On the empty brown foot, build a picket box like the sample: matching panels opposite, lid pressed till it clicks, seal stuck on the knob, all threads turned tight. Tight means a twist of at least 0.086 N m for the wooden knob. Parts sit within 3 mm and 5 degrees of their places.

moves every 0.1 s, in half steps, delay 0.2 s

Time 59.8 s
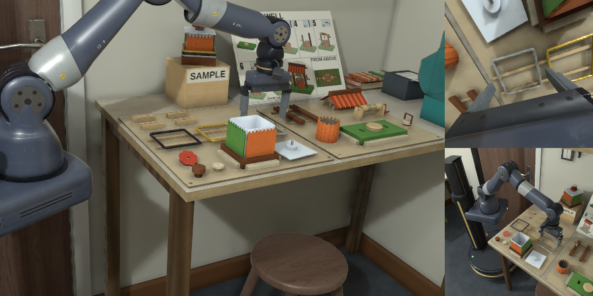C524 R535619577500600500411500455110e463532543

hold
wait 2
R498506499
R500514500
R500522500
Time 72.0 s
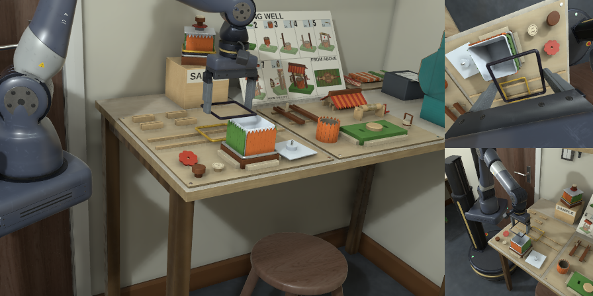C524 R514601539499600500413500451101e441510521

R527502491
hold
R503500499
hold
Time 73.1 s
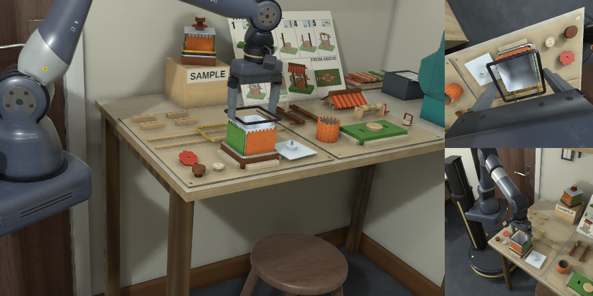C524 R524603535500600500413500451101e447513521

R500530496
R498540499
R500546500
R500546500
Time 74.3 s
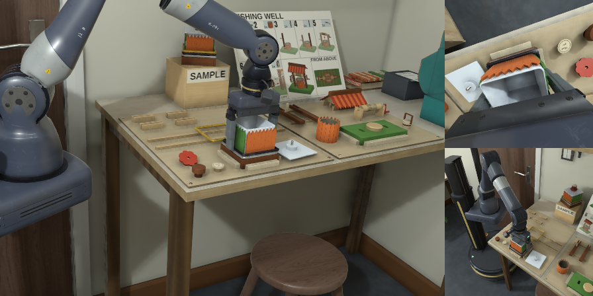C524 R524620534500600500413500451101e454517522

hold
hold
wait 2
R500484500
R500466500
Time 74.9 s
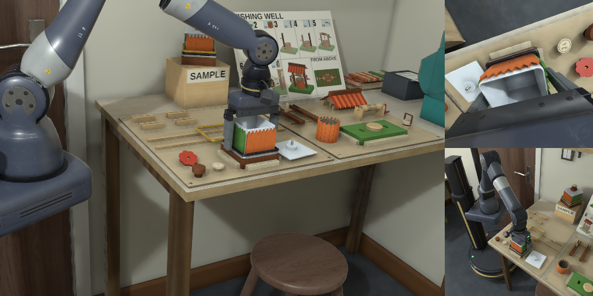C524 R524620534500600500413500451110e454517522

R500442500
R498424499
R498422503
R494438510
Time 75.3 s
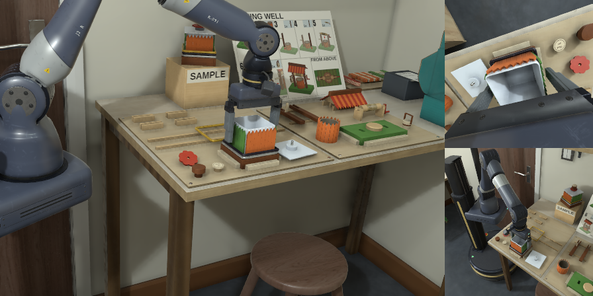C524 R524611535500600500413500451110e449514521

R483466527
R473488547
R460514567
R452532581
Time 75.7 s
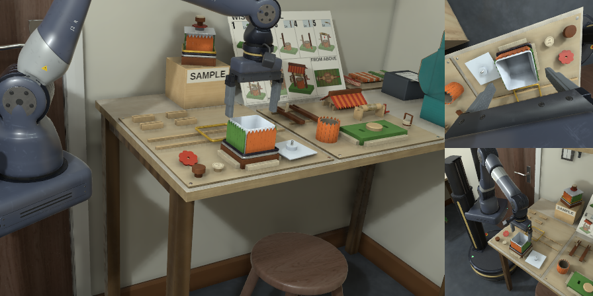C524 R522600539500600500413500451110e444511522

R452548581
R457558572
R464558560
R469546549
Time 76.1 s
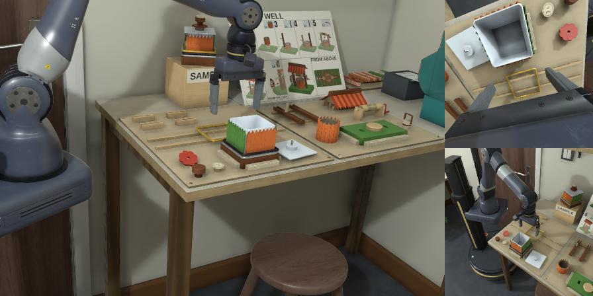C524 R512609555500600500413500451110e443512529

R478532536
R487520520
R493508507
R497502501
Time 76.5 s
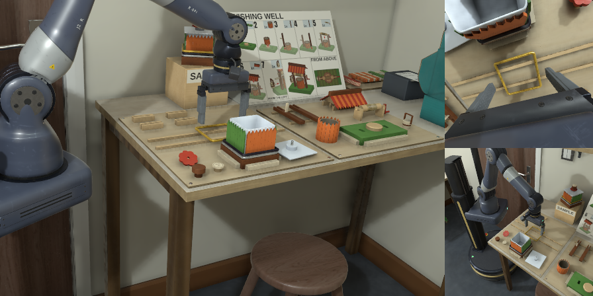C524 R507618565500600500413500451110e444513534

R500498500501500498500
hold
hold
hold
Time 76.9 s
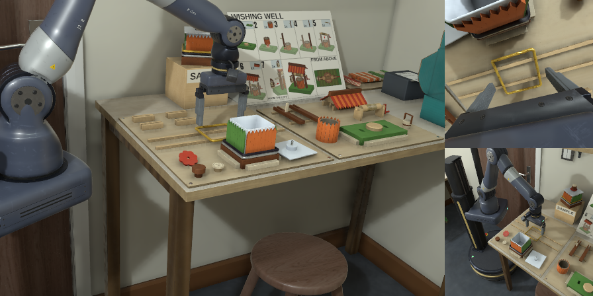C524 R506618566501600500413501451110e443513534

hold
R499506497
R501516498
R500526500
R500530500
R498524499
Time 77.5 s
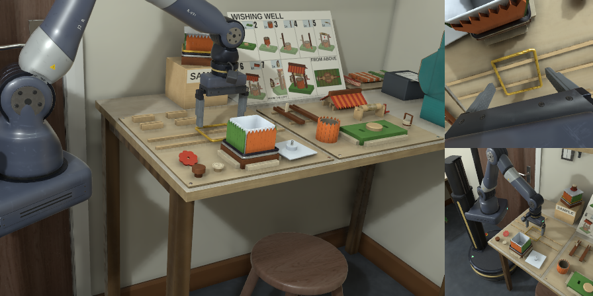C524 R506621566501600500413501451110e445514535

R499516497
R498508499
hold
R500500500
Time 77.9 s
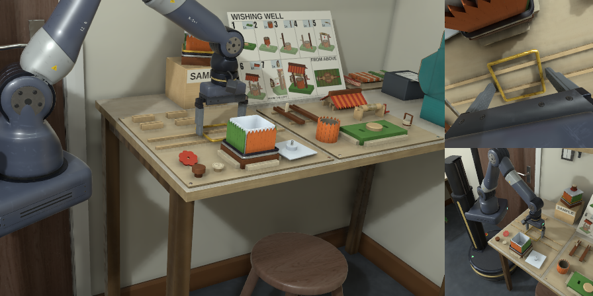C524 R506626566501600500413501451110e447516535

R501500498500500500481
hold
hold
hold
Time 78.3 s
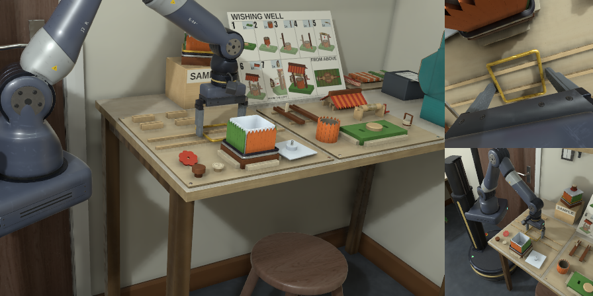C524 R506626566500600500413500451102e447516536

hold
hold
R498484499
R499468497
R506442487
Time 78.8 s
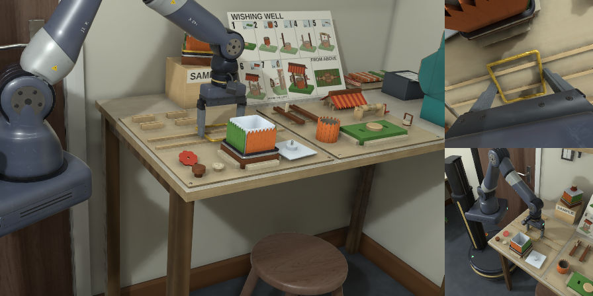C524 R506626566500600500413500451101e446515535

R513424475
R518420468
R519426467
R516444470
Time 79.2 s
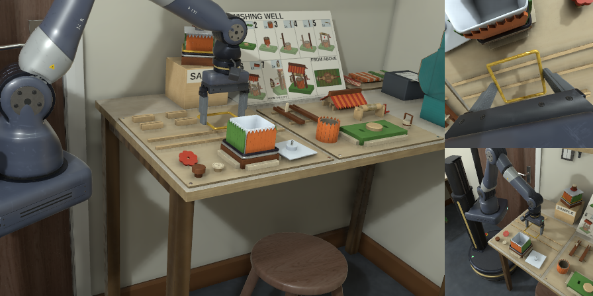C524 R508612562501600500413501451101e441511531

R513462475
R514480474
R519492467
R529500447
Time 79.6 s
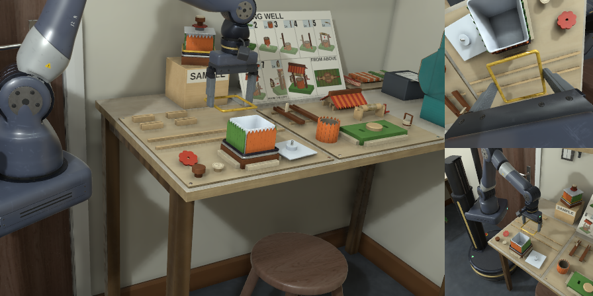C524 R512602556500600500413501451101e440510527

R538500429
R539500427
R534500439
R524502458
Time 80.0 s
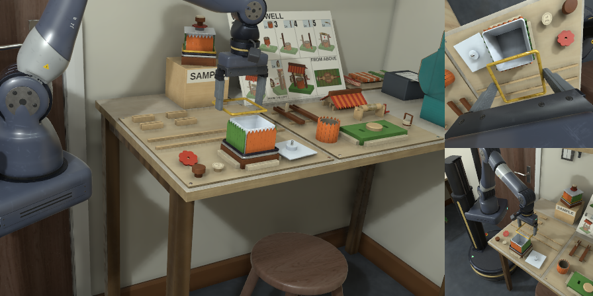C524 R519601544500600500413500451101e444511523

R514502474
R506500487
hold
hold
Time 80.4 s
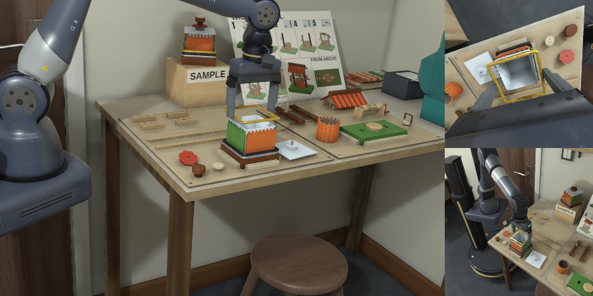C524 R523602536500600500413500451101e446512521

hold
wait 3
R502510494
R505520489
R504526490
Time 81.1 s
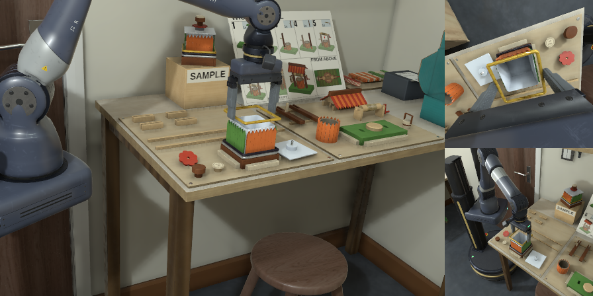C524 R524602535501600500413500451101e447512521

R500526496
R498534499
R500542500
R500542500
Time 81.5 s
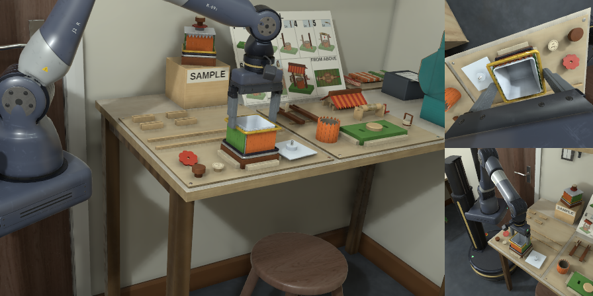C524 R524609534500600500413500451101e449514521

R498540499
R498530499
R498520499500500500500
R497510501
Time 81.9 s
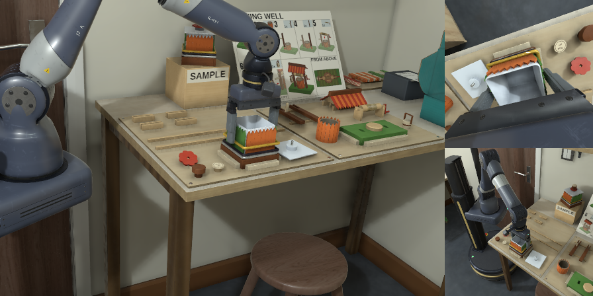C524 R524618534500600500413500451101e453516521

hold
hold
R500500500499500502510
hold
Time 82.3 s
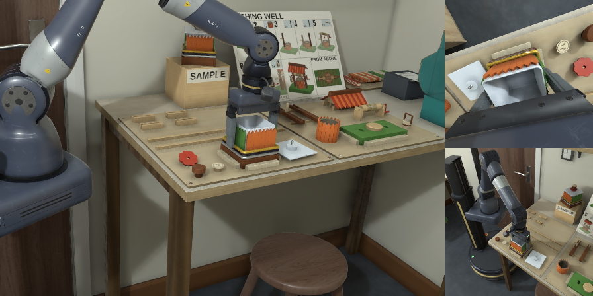C524 R524619534500600500413500451101e453517521

hold
hold
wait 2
R498486499
R498468499
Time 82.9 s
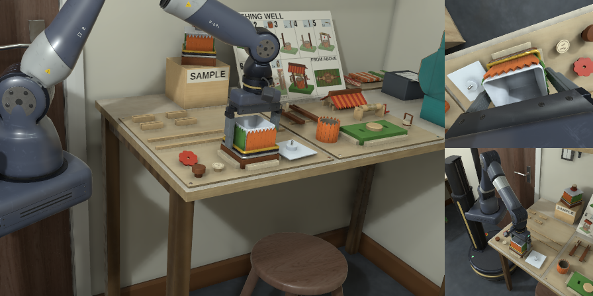C524 R524619534500600500413499451110e453517522

R498444499
R500426500
R505428503501498498500
R515442507500498500460
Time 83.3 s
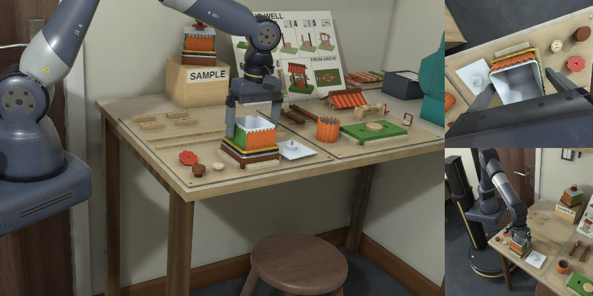C524 R524608534500600500413500451110e449514521

R533468516502496501460
R552488526502494501460
R573504534500492500460
R585514542500490500460
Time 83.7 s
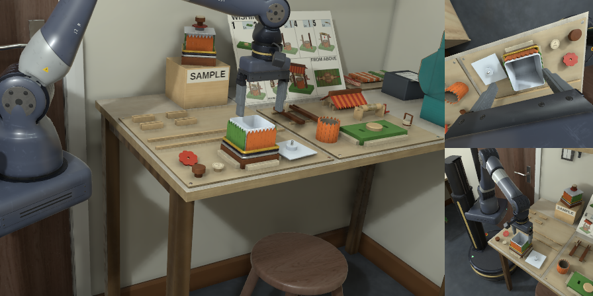C524 R531600537500600500415500448090e452516522

R579532540500490500460
R565548532500492500464
R540558518501496498500
R521558511501498498500
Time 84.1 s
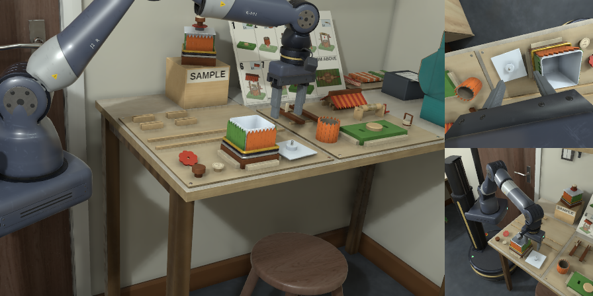C524 R548606545499600500418499442054e468531527

R508546505
R502528501
R498510499
R498502499
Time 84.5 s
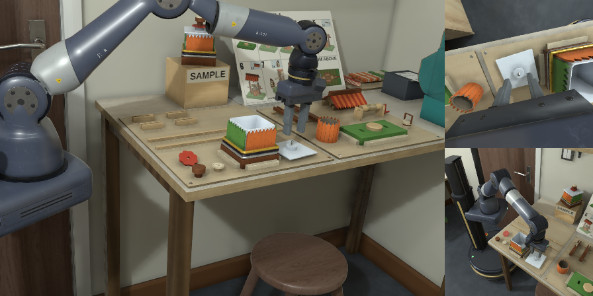C524 R551616547499600500419500442036e472536529

hold
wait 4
R498508499
R498518499
R498528499
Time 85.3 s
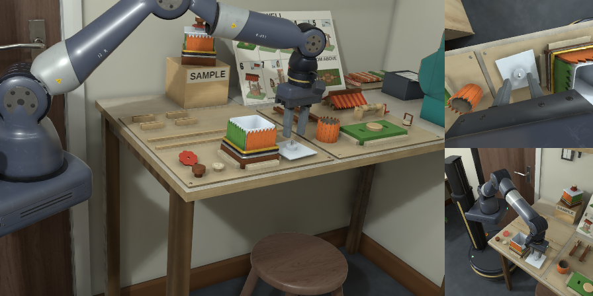C524 R551617547500600500419500442036e472536529

R498530499
R497526498
R498516499
R498508499
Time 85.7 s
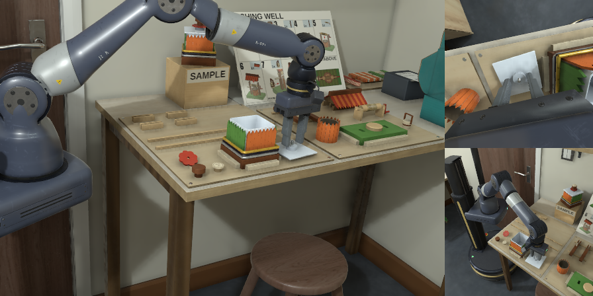C524 R551624547499600500419500442036e473538529

R498504499
hold
hold
R497498501501500498479
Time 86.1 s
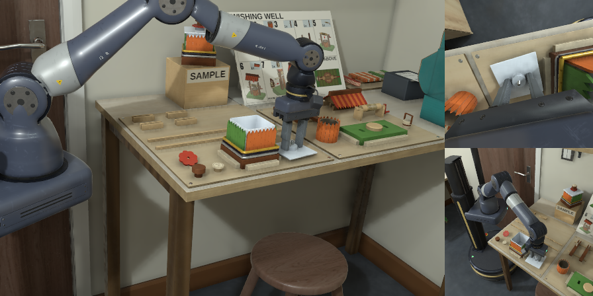C524 R551625547500600500419500442036e474539529

hold
R498498499
hold
hold
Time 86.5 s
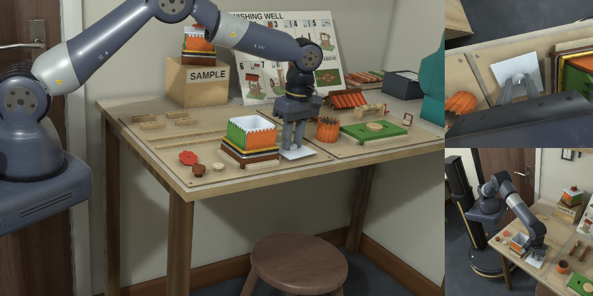C524 R551625547500600501419501442026e473538529

hold
R498486499
R498470499
R497444498
R494424498
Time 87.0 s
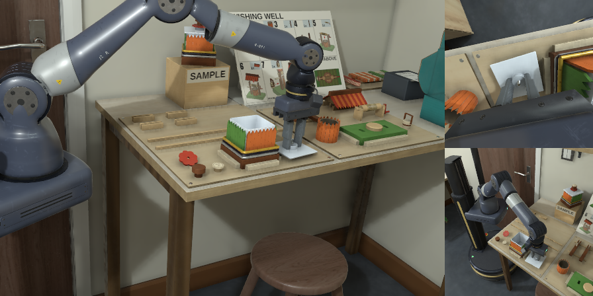C524 R551622547500600501419501442026e473537529

R490412496
R489416495
R490432494
R490454494499502502500
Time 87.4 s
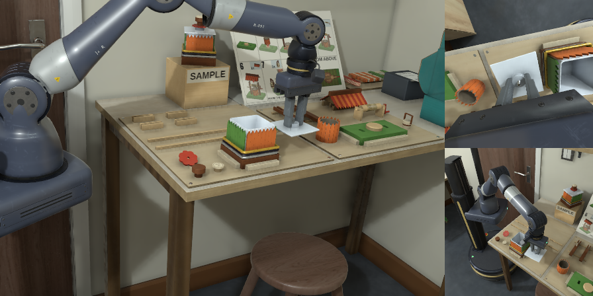C524 R549606546501600501419501442026e468532527

R485474493
R478488491500502500500
R460494482500504500500
R442498473500508500500
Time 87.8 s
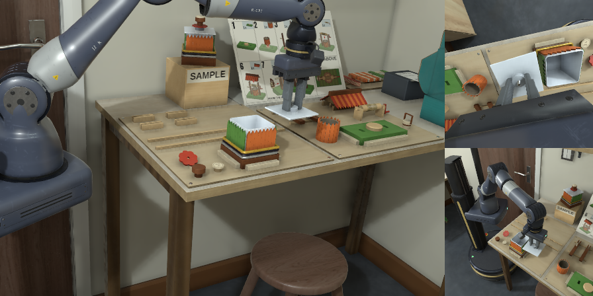C524 R546599545500600500418500443026e465528526

R428498464500508500500
R424496464500508500500
R432496469500508500500
R448500477499506502500
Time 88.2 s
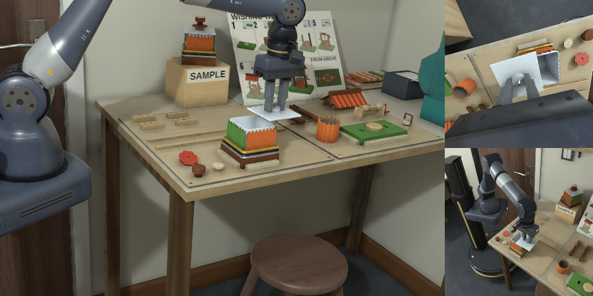C524 R532599538500600500415501447026e453517522

R467504484499504502500
R480508490
hold
hold
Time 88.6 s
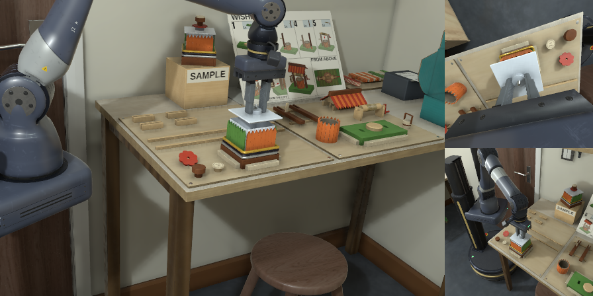C524 R524600534500600500413500450026e447512520

hold
R498500499
hold
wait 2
R500506500
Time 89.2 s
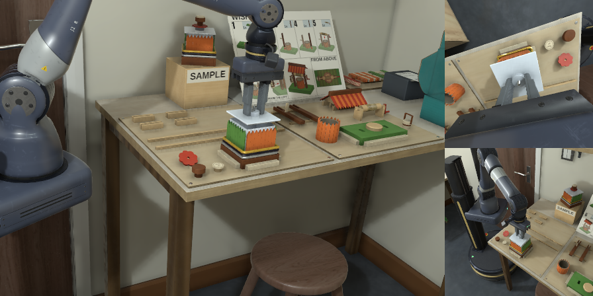C524 R524600534500600500413500450026e447512520

R500514500500502500500
R500518500
R498514499
R497508501
hold
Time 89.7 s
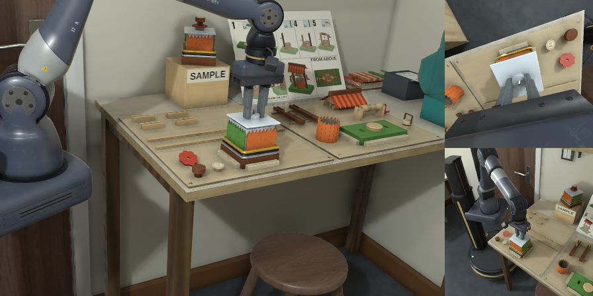C524 R524603534500600500413500451026e448513521

hold
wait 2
R498510499
R498516499
R498522499
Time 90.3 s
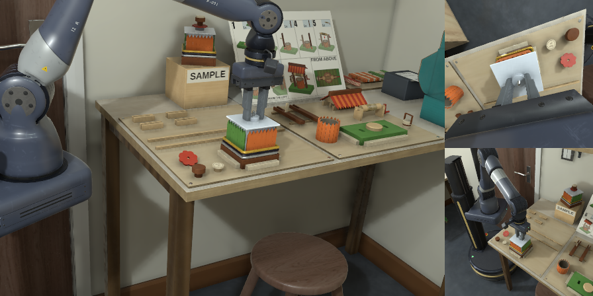C524 R524604534500600500413500451026e448513520

R498526499
R498526499
R498524499
R500514500
R500504500
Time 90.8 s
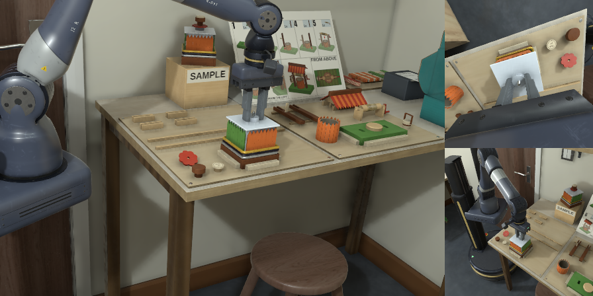C524 R524604534501600500413501451026e448513521

R498502499
R498502499
hold
hold
hold
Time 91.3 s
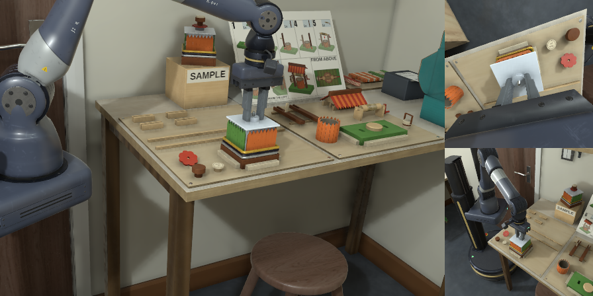C524 R524604534500600500413500451026e448513520

R498502499500500500510
hold
hold
hold
hold
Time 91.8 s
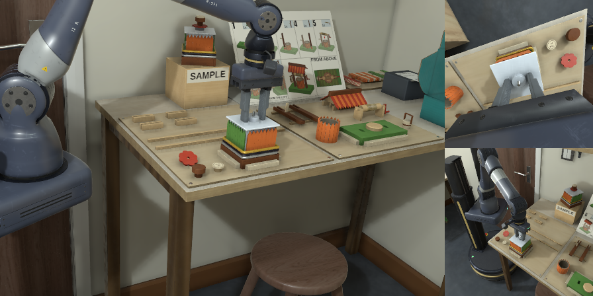C524 R524604534500600500413500451036e448513520

hold
R500484500
R500470500
R496456500502500501500
R487450494503498502517
R472462487508498505500
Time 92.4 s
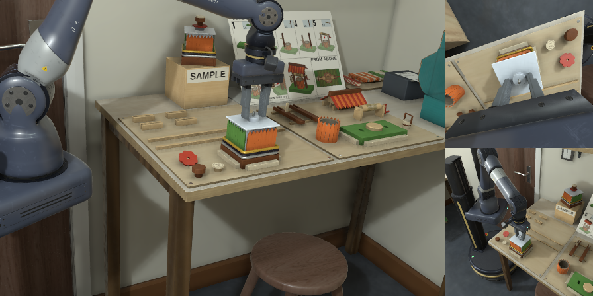C524 R524600534500600500413500451036e446512520

R453484480514498509500
R433508472520498513500
R417524467524496515500
R416544464524496515500
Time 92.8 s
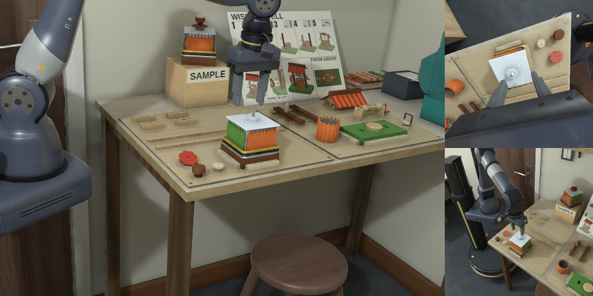C524 R517594531496600508414500449053e439508516

R421562467522496514500
R428572471520496513500
R434574473519498512500
R450566478515498510500
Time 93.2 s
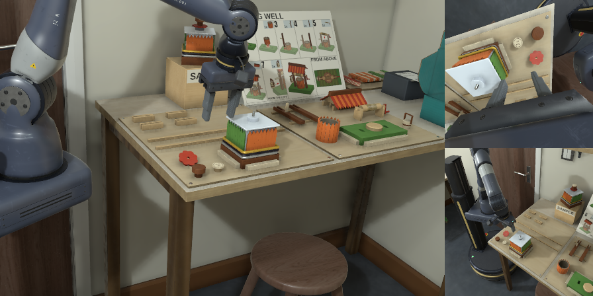C524 R500605524485596525415500447053e436507511

R463556484510498506500
R479540492
R490528496501500503500
R498514499
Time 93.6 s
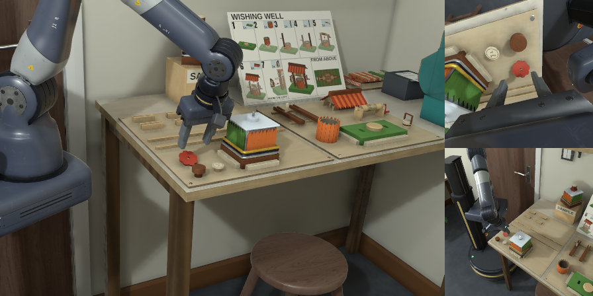C524 R490619520479592534416501446053e441509507

hold
hold
hold
hold
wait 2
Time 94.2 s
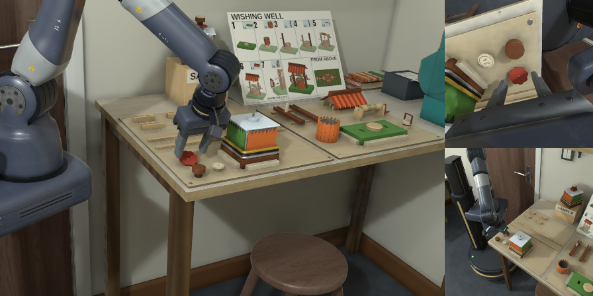C524 R489621519478591534416500446053e442510507

R498510503503500499500
R496518507506500499500
R495522508504500498500
R496518507
R497512505
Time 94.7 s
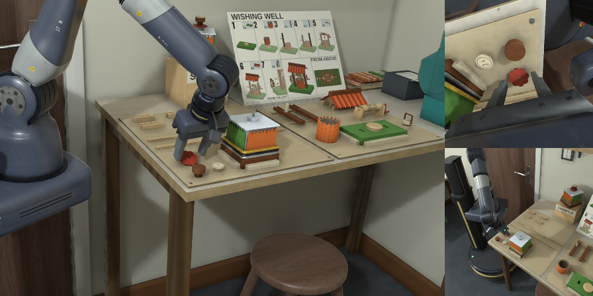C524 R489625521479591536416502446053e444510507

hold
hold
R497500501500500500482
hold
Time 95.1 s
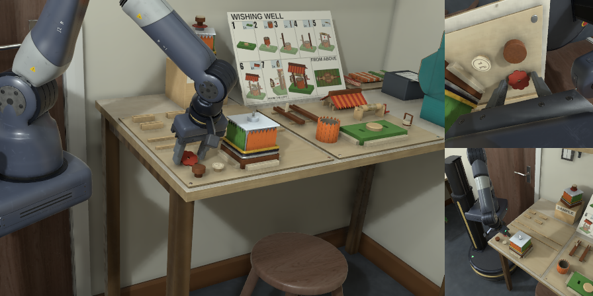C524 R489626521479591536416502446053e444511507

hold
hold
hold
hold
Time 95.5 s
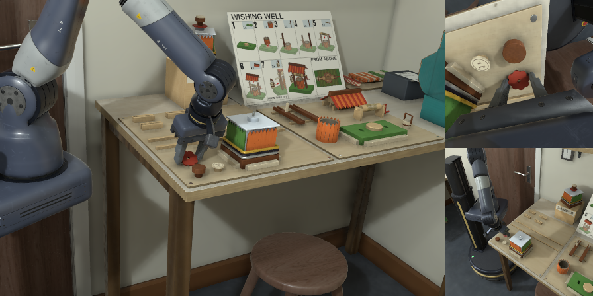C524 R488626521479591536416502446044e444511507

R500488500
R502474501
R510454504498500499500
R521440508495500497500
R538432515487502494500
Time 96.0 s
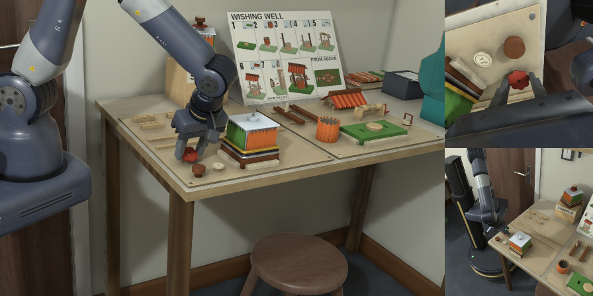C524 R489621522479591536416502446044e441509507

R554430520482502491500
R563430523480502490500
R566434523481504488500
R574438525480504487500
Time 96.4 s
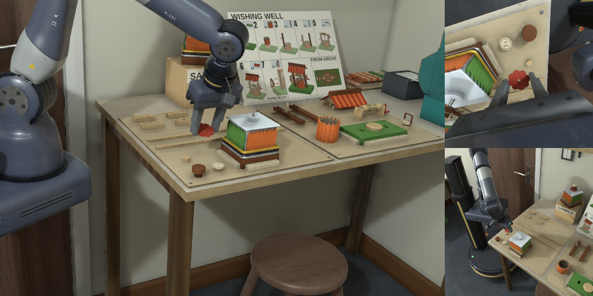C524 R500606525485596525415501447044e436507512

R576450526477504488500
R573468527477504488500
R565482524480502487500
R552496519485502490500
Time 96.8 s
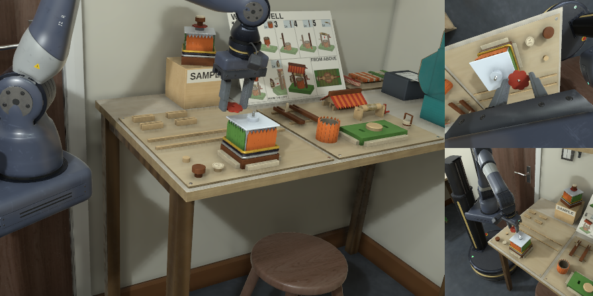C524 R516595531494599509414500450044e440509517

R536506514490502494500
R519514507494502494500
R506516502498500496500
R500510500
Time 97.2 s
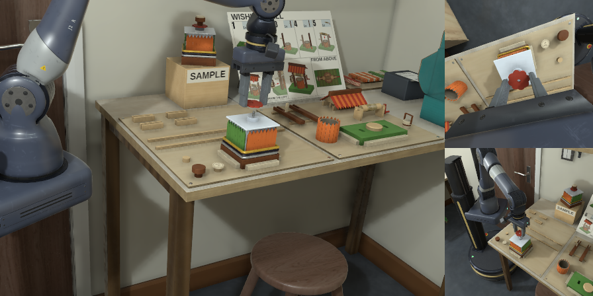C524 R524596534500600500413500451044e445512520

hold
hold
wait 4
R498504499498500499500
R498510499498500496500
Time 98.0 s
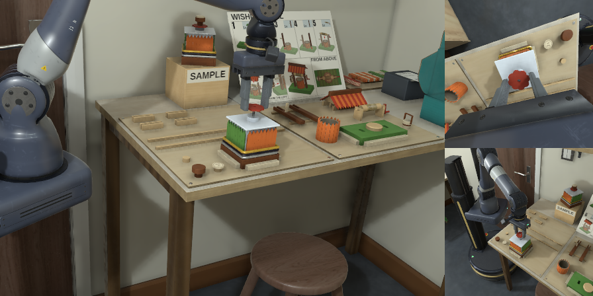C524 R524597534500600500413500451044e446512520

R498512499
R498508499
R498506499
hold
